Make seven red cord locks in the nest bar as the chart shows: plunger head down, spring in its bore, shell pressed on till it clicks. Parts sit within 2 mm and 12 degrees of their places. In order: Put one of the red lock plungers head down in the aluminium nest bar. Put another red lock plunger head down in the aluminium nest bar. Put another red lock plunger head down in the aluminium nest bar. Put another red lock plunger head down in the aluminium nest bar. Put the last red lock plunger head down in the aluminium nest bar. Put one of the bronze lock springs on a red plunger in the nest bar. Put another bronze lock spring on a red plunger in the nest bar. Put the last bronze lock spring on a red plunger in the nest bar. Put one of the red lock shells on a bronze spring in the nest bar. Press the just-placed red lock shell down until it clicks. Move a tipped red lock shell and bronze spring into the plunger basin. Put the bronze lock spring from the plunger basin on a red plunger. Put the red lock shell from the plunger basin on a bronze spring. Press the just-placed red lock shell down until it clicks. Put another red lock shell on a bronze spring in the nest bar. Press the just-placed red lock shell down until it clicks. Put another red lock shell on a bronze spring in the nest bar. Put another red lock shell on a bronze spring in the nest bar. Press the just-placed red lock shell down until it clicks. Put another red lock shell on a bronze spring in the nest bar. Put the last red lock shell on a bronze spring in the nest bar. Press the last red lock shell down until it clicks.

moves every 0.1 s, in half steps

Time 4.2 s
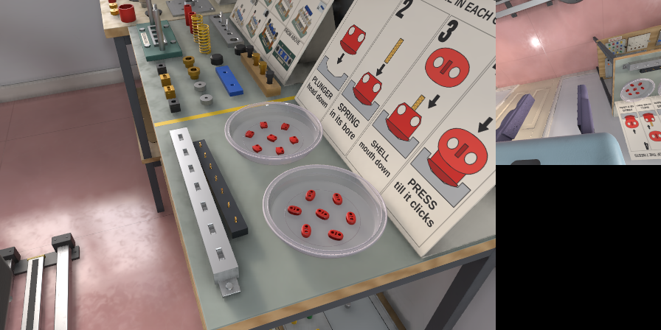C541 R475539264499600500469500595072e403454248

hold
B500503500
B500512500
B500525500
B500537500
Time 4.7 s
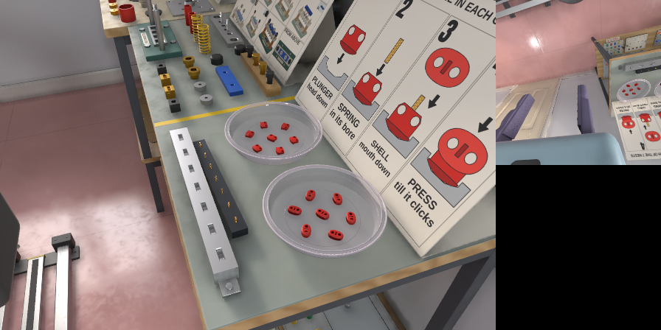C541 R473539271499600500469500595072e401454253

B500547500
B499554500
B499559500
B500562500
B500561499
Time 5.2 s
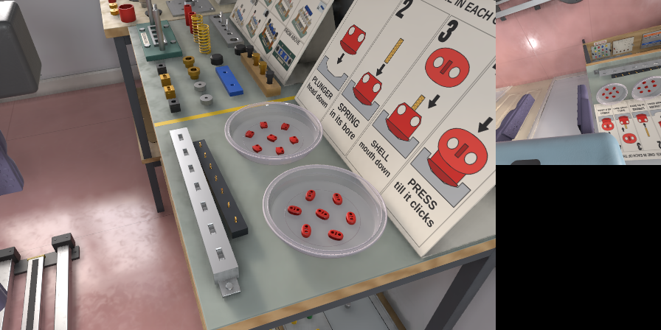C541 R463539300499600500469500595072e392454281

B500559499
B500553500
B500545500
B500534500
B499524500
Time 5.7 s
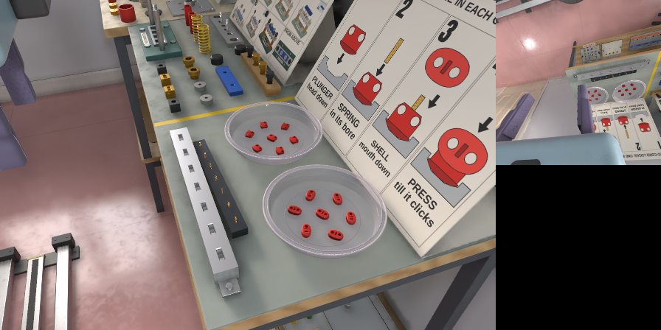C541 R455539324499600500469500595072e384454306

B499512500
hold
hold
hold
hold
hold
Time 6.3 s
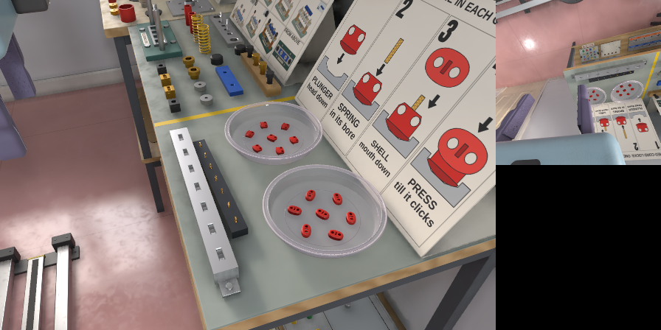C541 R455539325499600500470500595072e382454309

hold
hold
R501500501
R504502507501502499500
R509504514504502499500
R514506520507504496500
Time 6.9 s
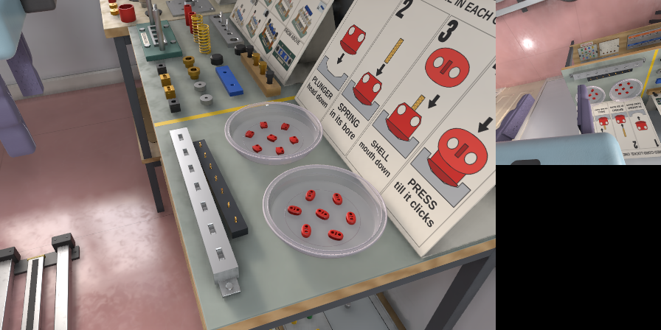C541 R456540327500600502471498596072e383454310

R519506527508506494500
R522508532510508493500
R525508538513508493500
R528508543514510491500
R532510550515512493500
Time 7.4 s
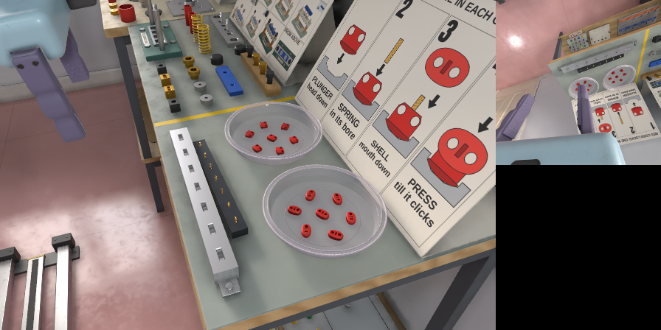C541 R463542337508599512478490597072e387455311

R535512556517514491500
R539510560521518490500e530506504
R541508562524520490500e531508502
R545508563525524491500e533508507
R544508570527526492500e534510508
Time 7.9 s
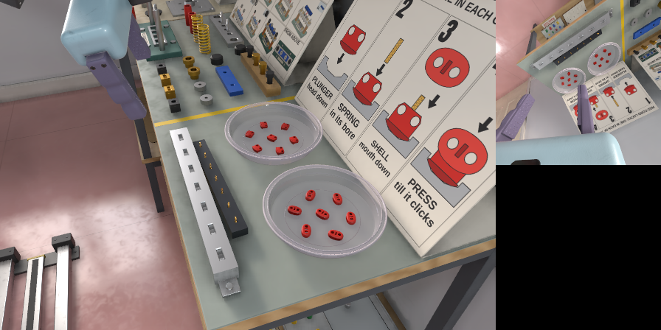C541 R474545354520594529495471596072e396457314

R546506570530528492500e537512508
R549504570532532492500e538514506
R551502568534534494500e540514505
R552500567534538497500e543516505
R553500563537542499500
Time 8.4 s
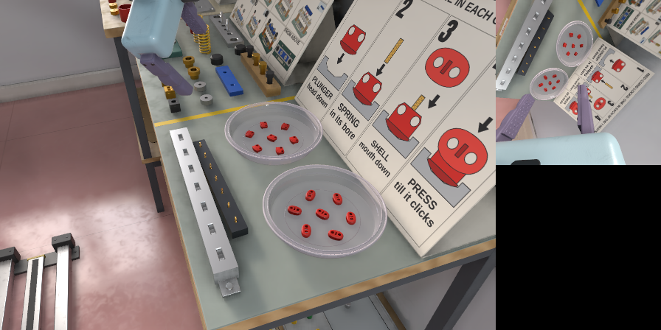C541 R488546373537581546522444580072e407461316

R555500558538544501500
R555500550537546502500
R553502543538550506500
R552504536540552508500
R551506525538554509500
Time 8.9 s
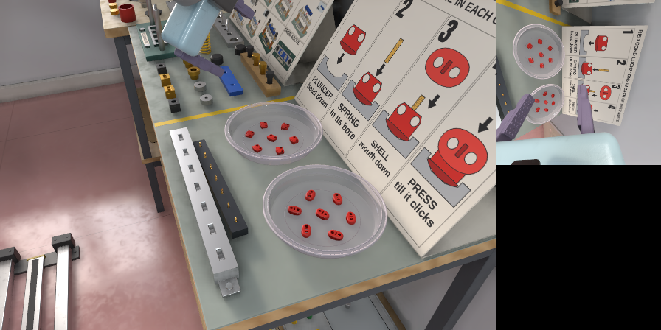C541 R502547385556565551553425538072e419467317

R548510516537556514500
R543514511534556516500
R538520504533558518500e542530499
R532524495531558519500e545532491
R528530485531560522500e545532488
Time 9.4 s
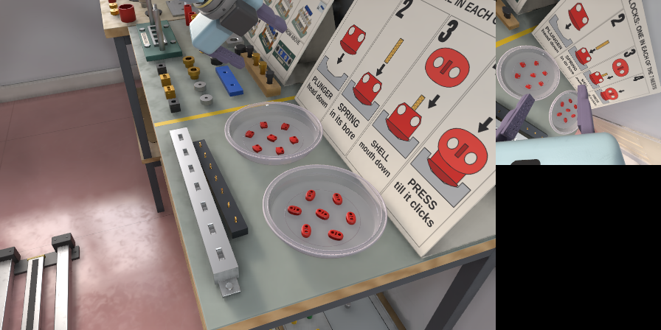C541 R513552386570562536571432481072e432475316

R518534484527558524500e542532491
R511536483524558524500e541534492
R503538483522554527500e539536491
R494538483519550527500e537536491
R487540482516550529500e535536490
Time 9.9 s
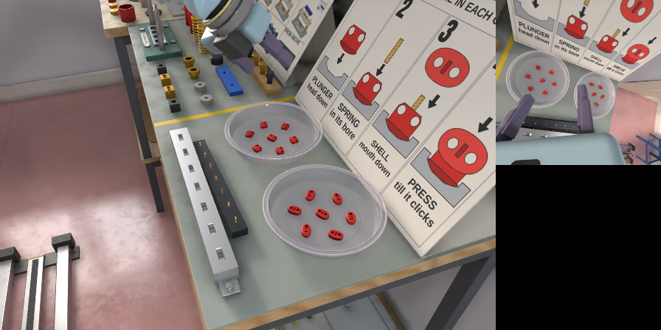C541 R513562381566574514561458433072e443484313

R480540483513548529500e534536491
R476538485510544530500e532536490
R470534485509542531500e531536488
R467530485506538531500e528534488
R466526486505534530500e525532488
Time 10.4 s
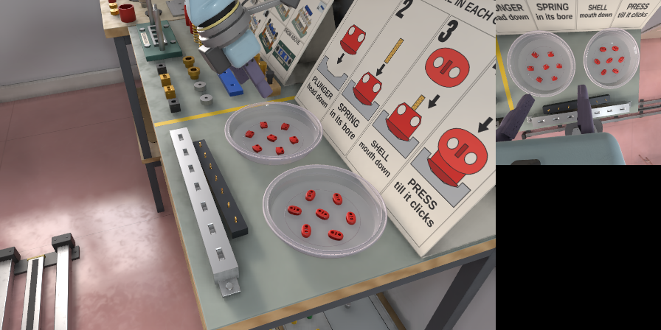C541 R506571377545589498538479410072e451494310

R469520492503528528500e524534490
R477510503502518527500e525538494
R485504510502508527500e525538497
R487502510503504525500e524538495
R490500507503504523500e520534497
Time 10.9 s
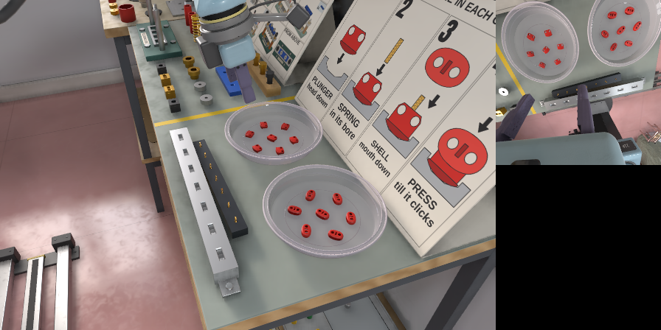C541 R500573378521598496531490405072e458503307

R490500507502502521500e518534498
R490498507502500518500e517532497
R492498503503500517500e514526497
R493498502503500517500e511522497
R494498503503500514500
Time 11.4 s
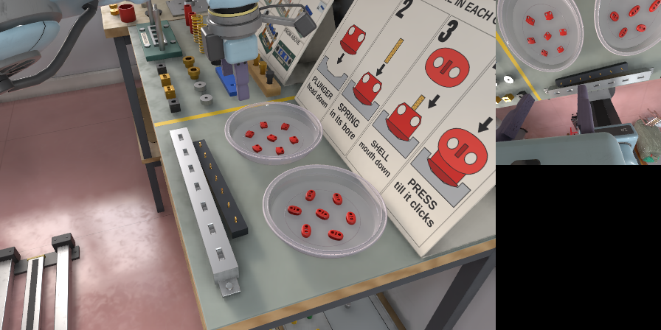C541 R498573379505600499531498405072e462511307

R497498503502500510500e507516498
R496498501502500507500
hold
hold
hold
hold
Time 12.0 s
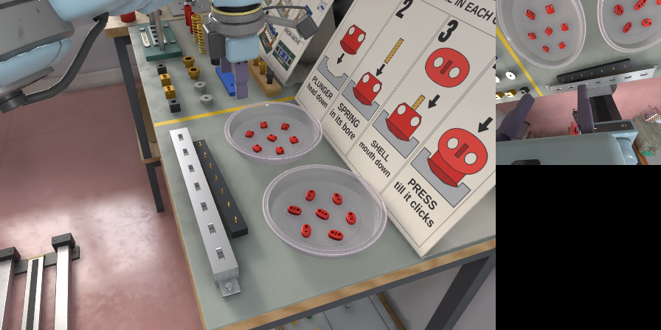C541 R498572379501600500531500405072e463513306

R501502504500494503460
R507506510500488503460
R512524517500484500460
R516544521500486500465e517546520
R519562524500486500500e520558525
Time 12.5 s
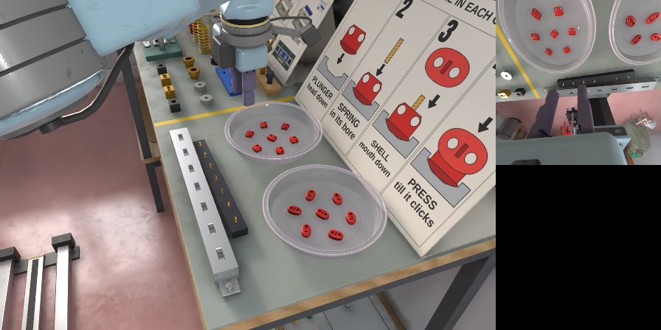C541 R500579383499600500542501409025e465519310

R520570528500486500500e517560528
R519572527500486500500e516560532
R516572524499486501500e512558528
R512560517500486500500
R509544511500486500500
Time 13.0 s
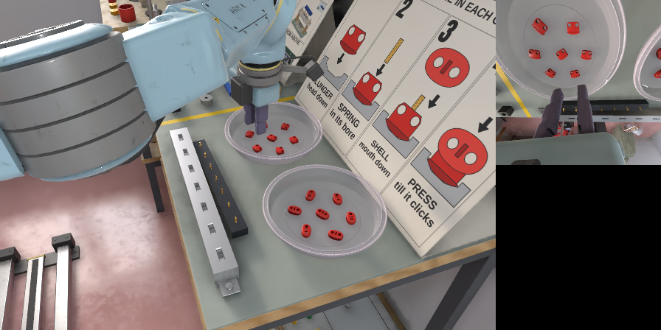C541 R505597389499600500554500416024e469535317

R506528506
R500514503
hold
R500502500
hold
hold
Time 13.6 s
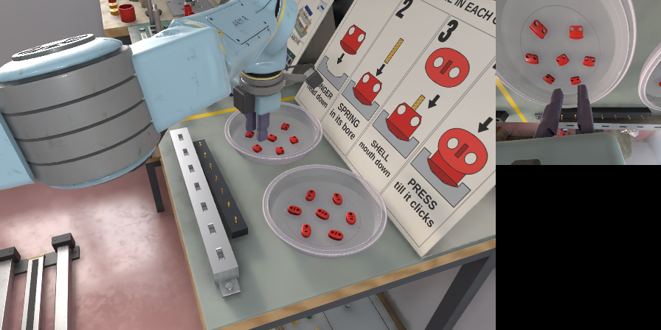C541 R505600390498600499555500417024e469538319

hold
R506516500501500499500
R510532498
R507532498
R503524500e503522500
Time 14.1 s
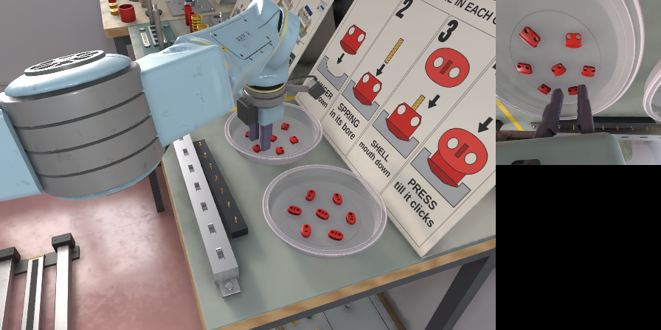C541 R506605390499600500555501417024e470541319

R500514500
R501508499
R500502500
hold
R500500500500500500487
hold
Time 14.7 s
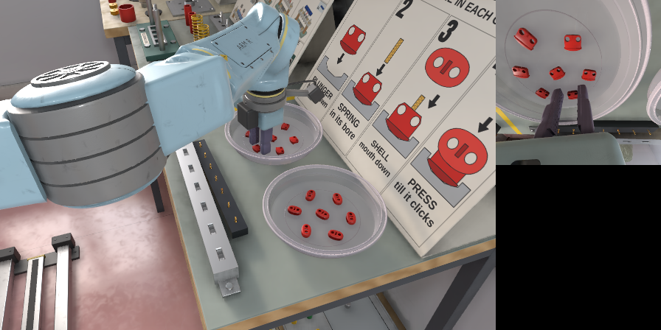C541 R506607390499600500555501417024e470543319

hold
hold
hold
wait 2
R500500500500500500490
hold
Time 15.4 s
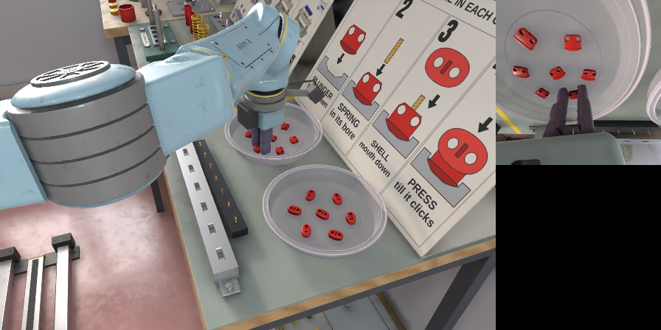C541 R506607390499600500555501417015e470543319

hold
hold
hold
R500492500
R500484500501500499500
R497478500504502487500
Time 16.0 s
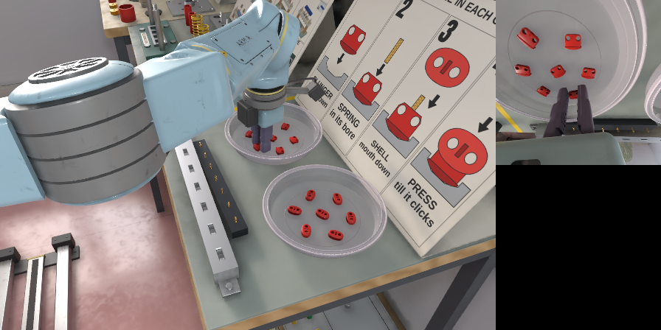C541 R506605390499600500555501417015e470542318

R494476500508504474500
R489476500511506469500e498470456
R484478502512506467500
R479480502514506469500
R476480502514504469500
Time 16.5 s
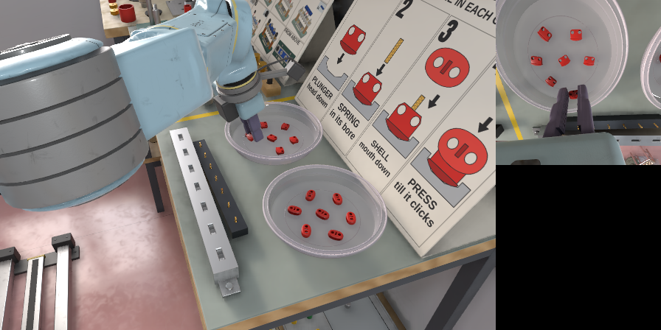C541 R503599390527596509550494414015e469533309

R472482500514504469500e494470477
R468484502514506469500e493472485
R466486503514506469500e493474493
R463488503514504469500e493478502
R463488503512504470500e496486504
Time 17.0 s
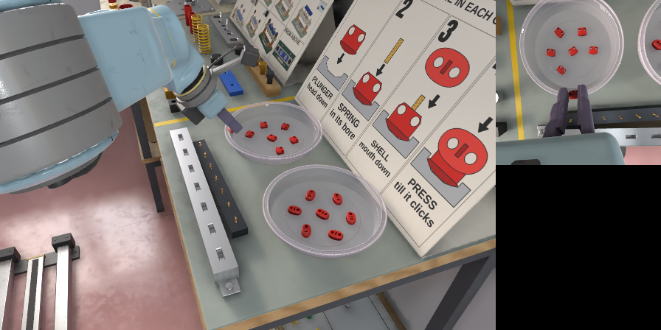C541 R494595391554582519544491411015e467525305

R460490503514506469500
R460492503514506469500
R460494503514504469500
R462496502514504469500e502508530
R463498503515504470500
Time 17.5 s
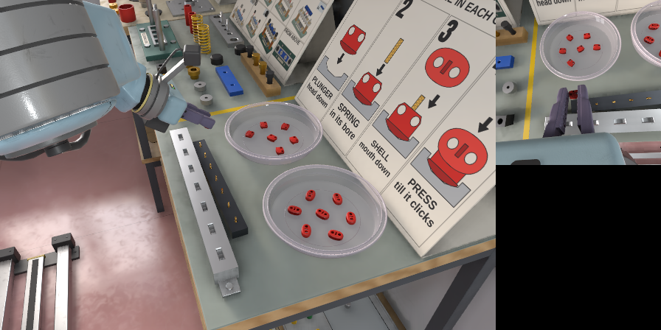C541 R483593392576560525538491408015e467524311

R466500503515504470500
R466502503515504467500e504528548
R470506502515504467500e511554538
R473508502516502469500e516582524
R479508502514502471500e520608502
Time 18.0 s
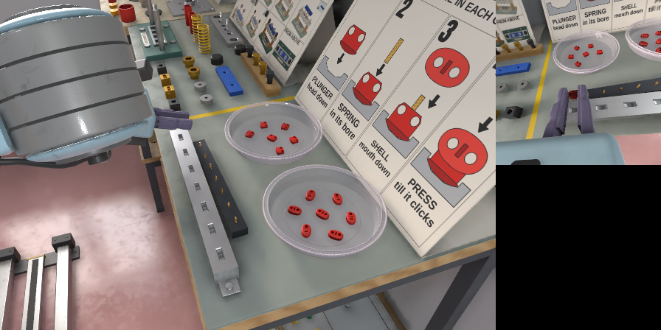C541 R475593392590531530533495406015e469536320

R484510502514502471500e515638490
R490514502515502470500
R493516499515502470500e500636477
R496514499510500479500e495592482
R500514497504500490500e496546490
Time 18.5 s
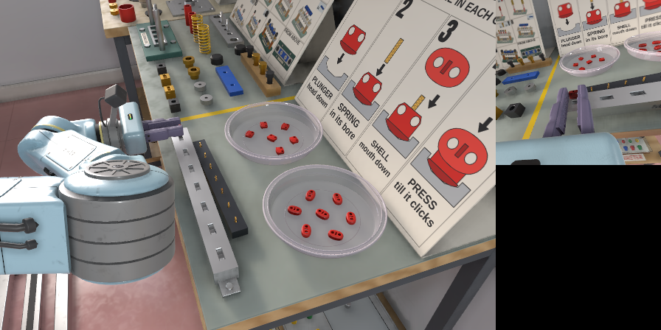C541 R472596393595504532532499405015e470568316

Re497520494
hold
hold
hold
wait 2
R499502499
